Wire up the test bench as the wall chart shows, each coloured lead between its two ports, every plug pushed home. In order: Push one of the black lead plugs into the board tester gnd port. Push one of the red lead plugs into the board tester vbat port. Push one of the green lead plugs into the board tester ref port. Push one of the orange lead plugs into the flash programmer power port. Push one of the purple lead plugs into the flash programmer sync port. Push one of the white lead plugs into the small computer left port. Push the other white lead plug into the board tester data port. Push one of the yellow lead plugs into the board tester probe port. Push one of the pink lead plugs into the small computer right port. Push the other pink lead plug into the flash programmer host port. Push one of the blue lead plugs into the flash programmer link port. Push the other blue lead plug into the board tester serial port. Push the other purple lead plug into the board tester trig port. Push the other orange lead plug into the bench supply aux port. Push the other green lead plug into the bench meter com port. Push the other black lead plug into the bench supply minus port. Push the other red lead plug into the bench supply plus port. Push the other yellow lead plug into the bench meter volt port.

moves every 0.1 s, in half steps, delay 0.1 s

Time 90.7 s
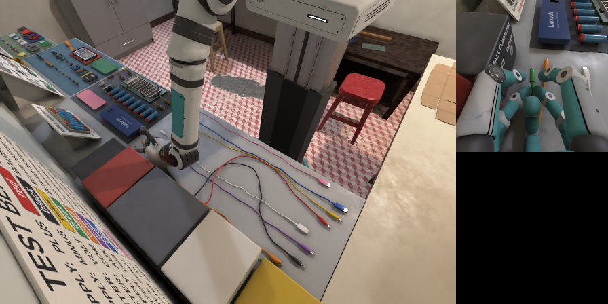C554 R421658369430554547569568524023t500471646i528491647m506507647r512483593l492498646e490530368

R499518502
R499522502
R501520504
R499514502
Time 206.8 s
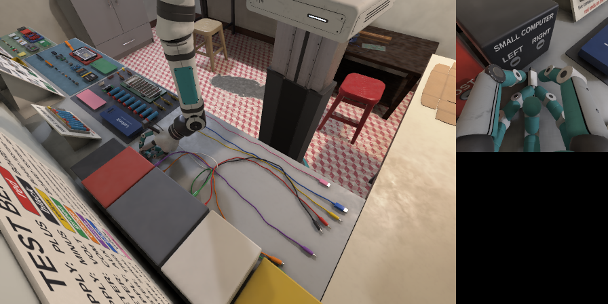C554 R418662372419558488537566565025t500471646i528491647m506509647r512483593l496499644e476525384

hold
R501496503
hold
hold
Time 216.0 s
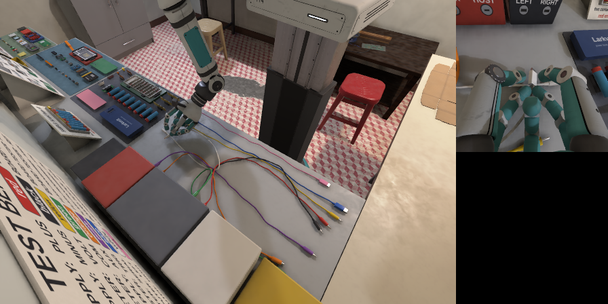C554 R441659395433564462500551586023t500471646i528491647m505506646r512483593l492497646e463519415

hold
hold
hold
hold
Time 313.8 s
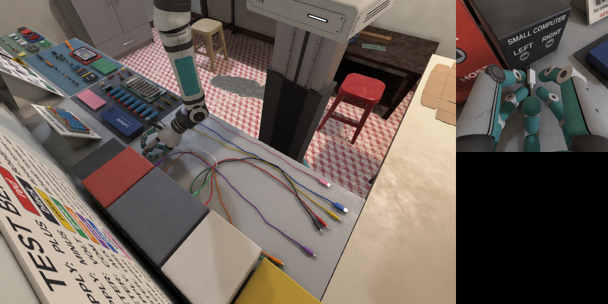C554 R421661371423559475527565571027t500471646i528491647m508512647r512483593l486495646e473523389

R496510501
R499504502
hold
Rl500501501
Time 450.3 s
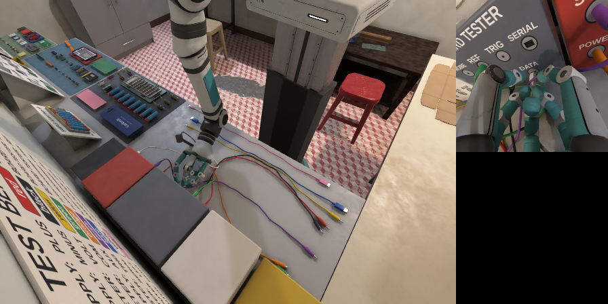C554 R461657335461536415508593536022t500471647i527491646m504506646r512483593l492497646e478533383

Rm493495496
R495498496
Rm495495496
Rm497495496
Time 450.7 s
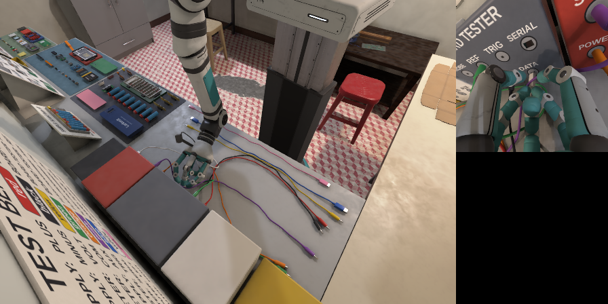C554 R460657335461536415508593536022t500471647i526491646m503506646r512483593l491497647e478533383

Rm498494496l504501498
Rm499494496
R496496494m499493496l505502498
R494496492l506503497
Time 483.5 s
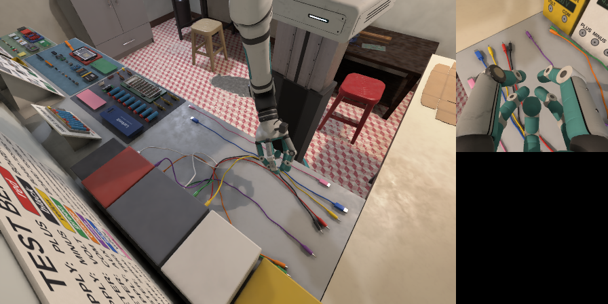C554 R536642338521564426429562533025t500471647i526491646m507510647r512483593l489496647e507506357

R554512521504462501500
R554514521506460502500
R553516518506462502500
R553518518504464501500
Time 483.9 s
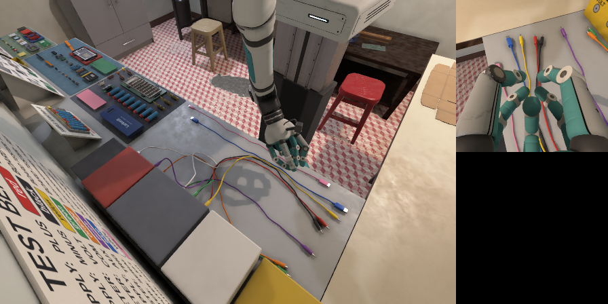C554 R549645343540567437421560513025t500471647i526491646m507510647r512483593l489496647e510506356

R550522520503468503500
R545520518501474503500
R537516515502480501500
R527512514502486501500
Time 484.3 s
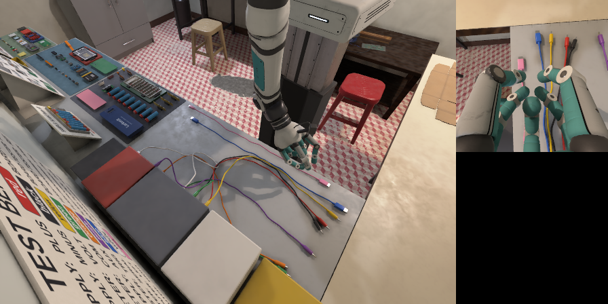C554 R560650346552569449419558496025t500471647i526491646m507510647r512483593l489496647e516509352

R518508508
R511504506500498500500
hold
hold
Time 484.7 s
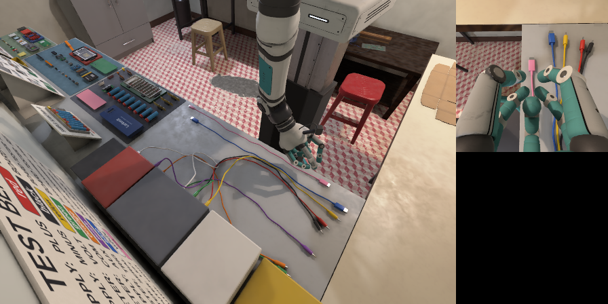C554 R564652348555570454419558491025t500471647i526491646m507510647r512483593l489496647e520511351

hold
R508506494497498497500
R518518485493498491500
R527532478493498491500
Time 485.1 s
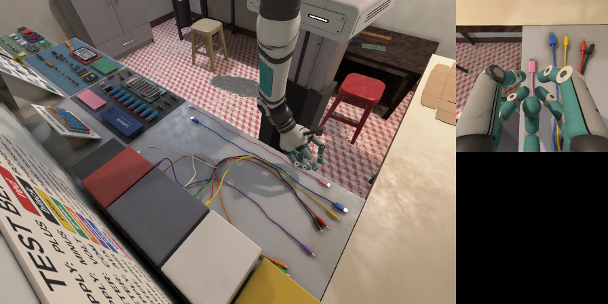C554 R565653347557568453420559490025t500471647i526491646m507510647r512483593l489496647e520512350

R532542475494498492500
R526540479496498494500
R517530487
R511520493
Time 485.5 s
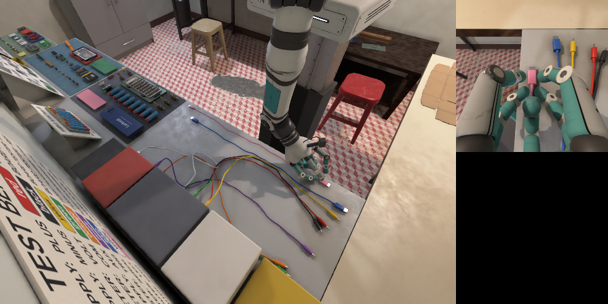C554 R571661342561563451424563486025t500471647i526491646m507510647r512483593l489496647e526523348

R507514498
R504508499
R502504501
Rm500502501l498501501
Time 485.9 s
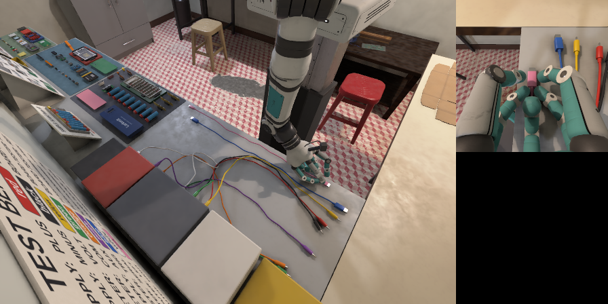C554 R573664341561563451424563486025t500471647i526491646m507508646r512483593l490495646e528526348

R499502502m499503502l497502501
Rm498504502l495503502
Rm498506502l494504502
Rm493500499l502507499
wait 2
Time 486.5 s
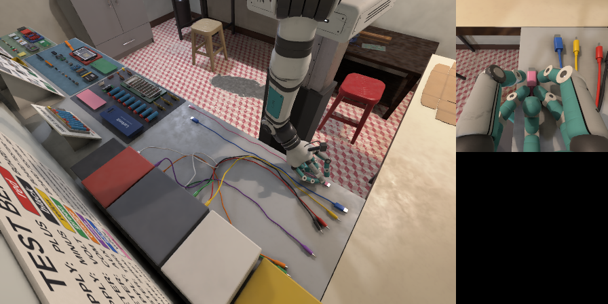C554 R573664341561563451424563486023t500471647i526491646m505507646r512483593l491496646e528526348

Rm494500499l502506499
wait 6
R501502503
R501500503
R501498503
R501494503
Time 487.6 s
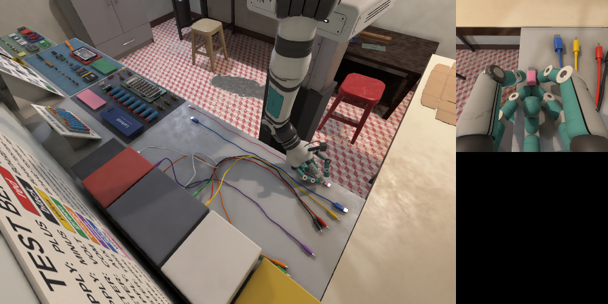C554 R573664341561563451424563486023t500471647i526491646m504507646r512483593l491497647e528526348

R501486503
R501478504
R499474504l503502498
R499478502m496498498l502503498
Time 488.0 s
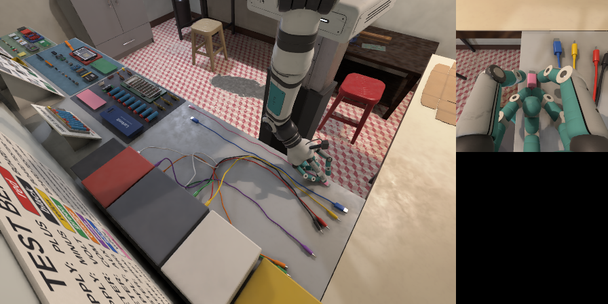C554 R573661341561563451424563486024t500471647i526491646m502509647r512483593l490500647e529523347

R499486502
Rm496498499
hold
R501498503
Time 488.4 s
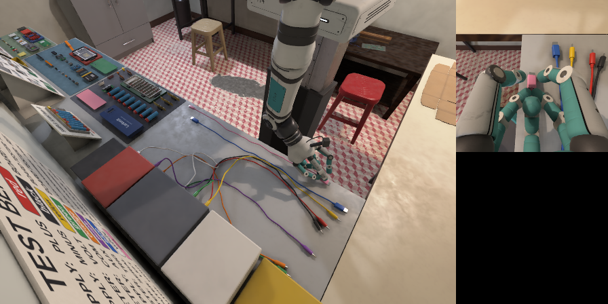C554 R573659341561563451424563486024t500471647i526491646m500510647r512483593l489501647e529521347

hold
Rm498498498
R499498502
R500498500498502499500
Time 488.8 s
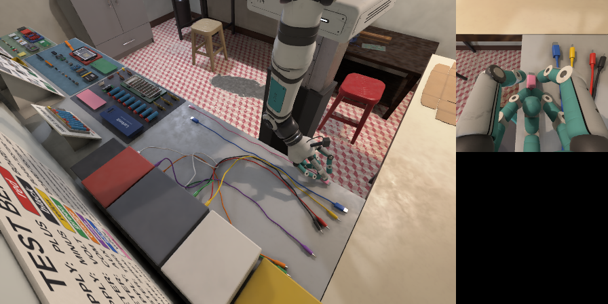C554 R573659341561563451424563486024t500471647i526491646m500509647r512483593l488501647e529521347

R501496496498506499500
R505496491498512499500
R510494484496518499500
R513494481494520498500
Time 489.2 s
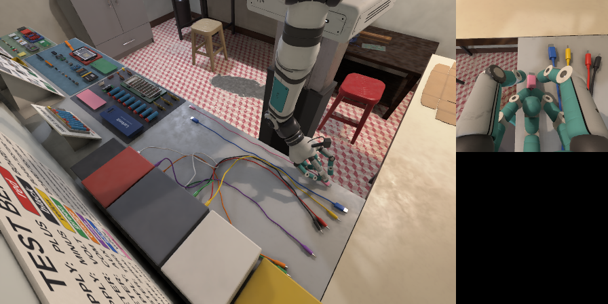C554 R573658339558562447423563491024t500471647i526491646m500510647r512483593l488501647e531521347

R512492479492520497500
R511492474494516500500
R510494472494508500500
R509494467494500500500
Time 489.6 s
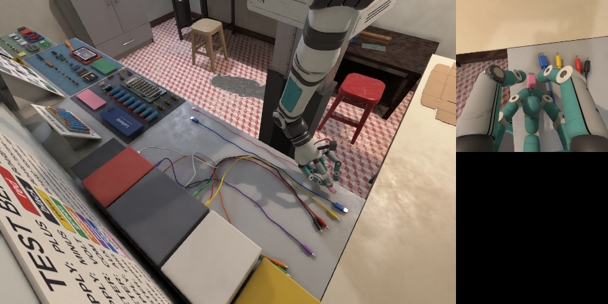C554 R576657333551559438423564497024t500471647i526491646m500510647r512483593l488501647e540522345

R505496466495496502500
R506496464495494502500
R508496465496494501500
R507498468496494501500
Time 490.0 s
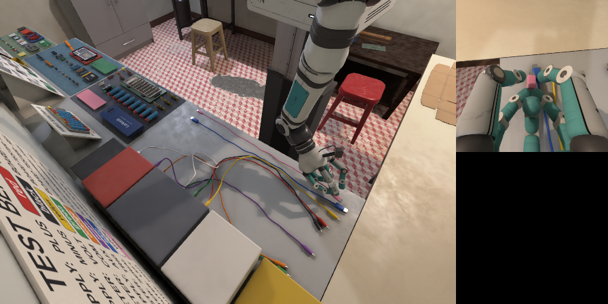C554 R578656325553557437423563493024t500471647i526491646m500510647r512483593l488501647e543521345

R507500473496496501500
R507502481
R506506487
R506508494500498500500
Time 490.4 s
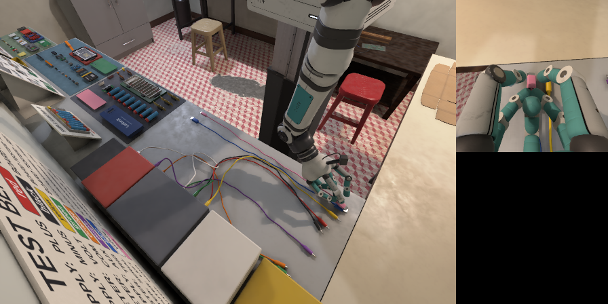C554 R579657319554556437423563490024t500471647i526491646m500510647r512483593l488501647e544521345

R503508497
R500504500
R499504502
Rl503503498
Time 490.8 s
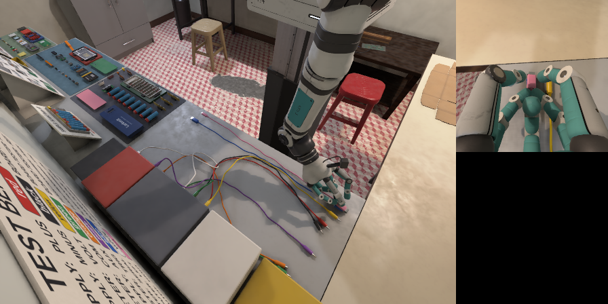C554 R580659318555556437423563489024t500471647i526491646m500510647r512483593l488501647e545523345

Rm496499499
R501498503l503504498
Rm495499498l502504498
Rm495499498
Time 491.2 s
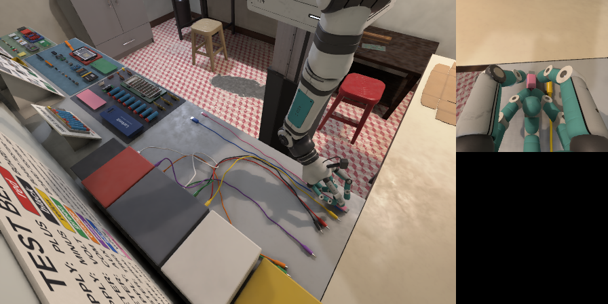C554 R580659318555556437423563489024t500471647i526491646m499510647r512483593l488502647e545523345

hold
Rl503504498
Rm495499498
Rl503504498
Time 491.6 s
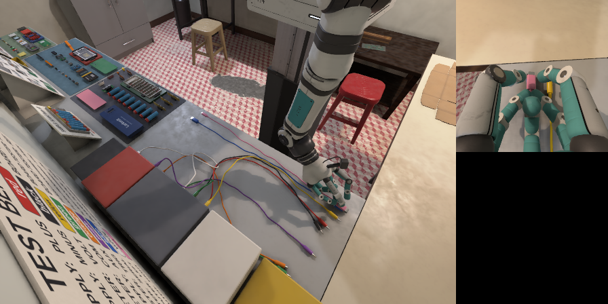C554 R580659318555556437423563489025t500471647i526491646m498512647r512483593l486503647e545523345

hold
hold
hold
hold
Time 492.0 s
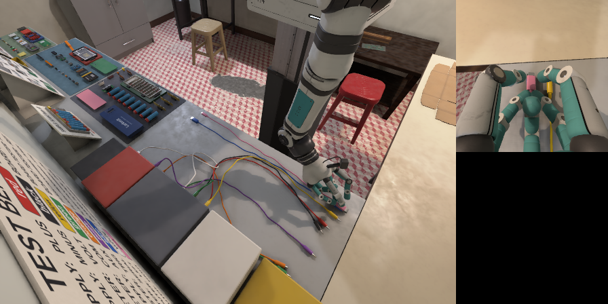C554 R580659318555556437423563489026t500471647i526491646m497513648r512483593l486504648e545523345

hold
hold
hold
hold
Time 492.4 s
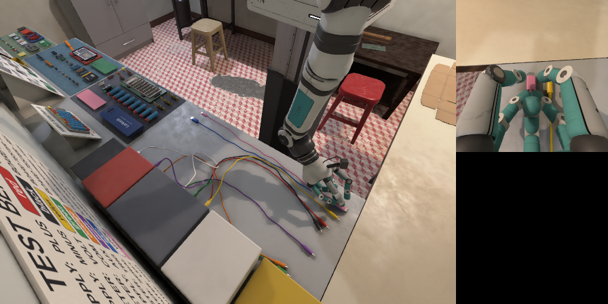C554 R580659318555556437423563489026t500471647i526491646m497513648r512483593l486504648e545523345

hold
Rm501502500l498493501
Rm502503501
Rl498493500
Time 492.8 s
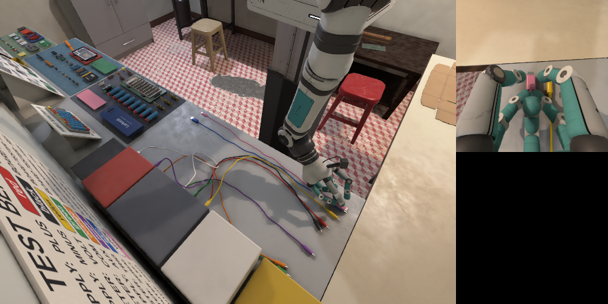C554 R580659318555556437423563489026t500471647i526491646m498513647r512483593l485501648e545523345

Rm504502501l499493500
Rm507500501l501497499
Rm507499501l502499499
Rm507499501
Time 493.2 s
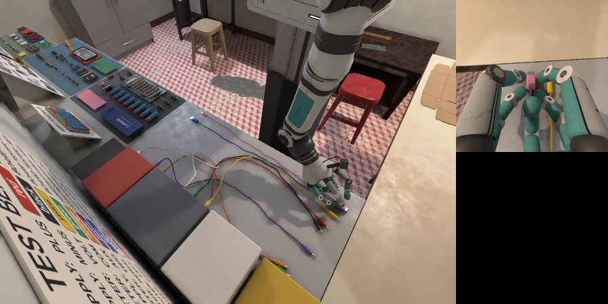C554 R580659318555556437423563489027t500471647i526491646m503515649r512483593l485494648e545523345

Rm505500500
Rm504500500
hold
Rm501499499
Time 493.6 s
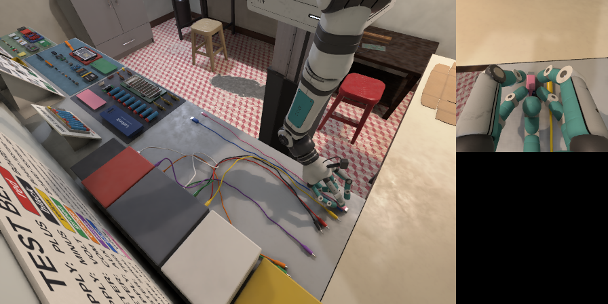C554 R580659318555556437423563489029t500471647i526491646m509514649r512483593l486495647e545523345

hold
Rm499498498
R498498506503502499500
R497500508506504496500
R497502508508504494500
R497506508508504496500
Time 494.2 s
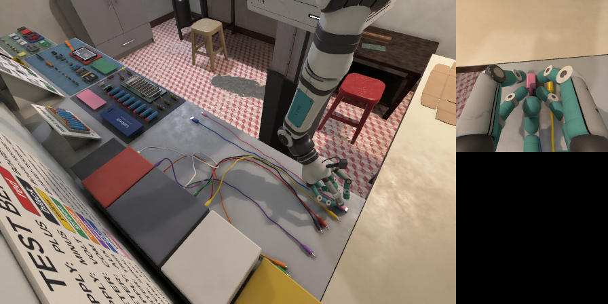C554 R580659319555557438424565492027t500471647i526491646m508512647r512483593l486495647e545523345

R499508504503502497500
R501510503
R502508501
hold
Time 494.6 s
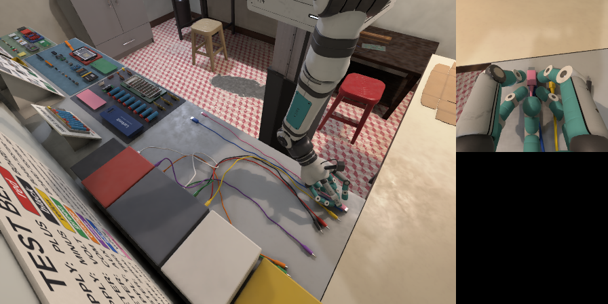C554 R579662319555557439425566495027t500471647i526491646m508512647r512483593l486495647e544525345

R502500501
hold
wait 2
Rm497497500l504502500
hold
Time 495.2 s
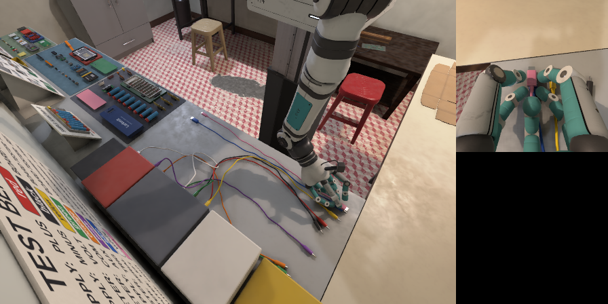C554 R580662319555557439425566495027t500471647i526491646m508512647r512483593l486495647e544525345

Rm498497500
Rm497495498l505502498
Rl505502498
hold
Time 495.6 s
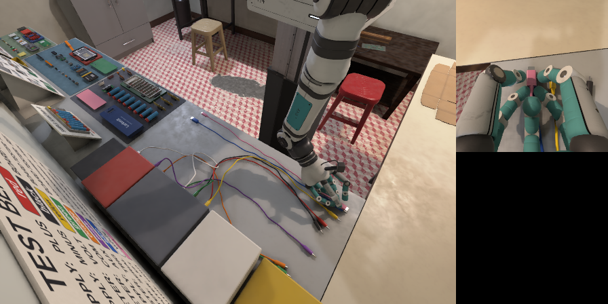C554 R580662319555557439425566495024t500471647i526491646m506508647r512483593l490497647e544525345

hold
hold
hold
R499494502
R499488504
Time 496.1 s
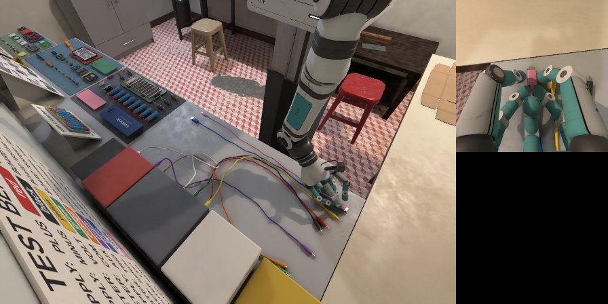C554 R580662319555557439425566495024t500471647i526491646m506507647r512483593l492497647e544525345

R501482504
R501478503
R501482503
R499486502
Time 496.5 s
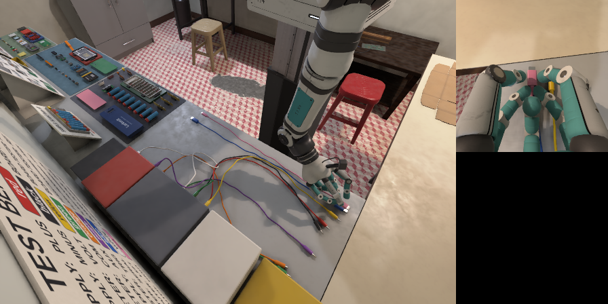C554 R580659319555557439425566495024t500471647i526491646m506507647r512483593l492497647e544522345

hold
hold
hold
hold
R499498502500504500500
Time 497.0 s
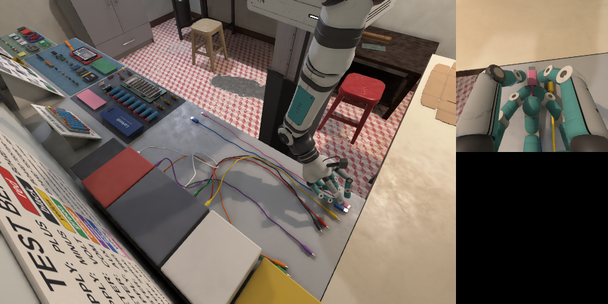C554 R580657319555557439425566495024t500471647i526491646m506507647r512483593l492497647e544521345

R496496501500508500500
R494496498502514501500
R491496497502520501500
R489494494500528500500
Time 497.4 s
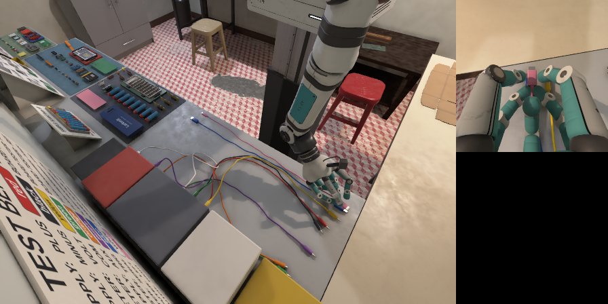C554 R579657318550558435425566501024t500471647i526491646m506507647r512483593l492497647e546520345

R486492493499534502500
R484492492501536503500
R484492492502538501500
R484492490502538501500
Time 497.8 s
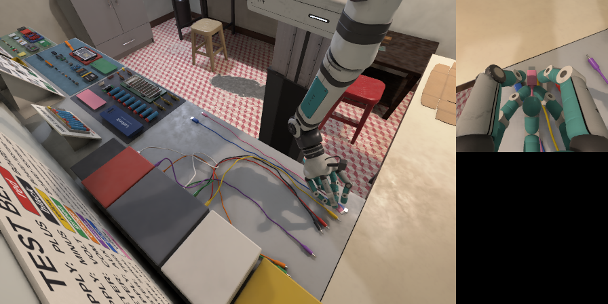C554 R575656316533559426427566520024t500471647i526491646m506507647r512483593l492497647e554519345

R484492490501538503500
R482492492501540503500
R481492493502540501500
R478494497502538501500l503501498
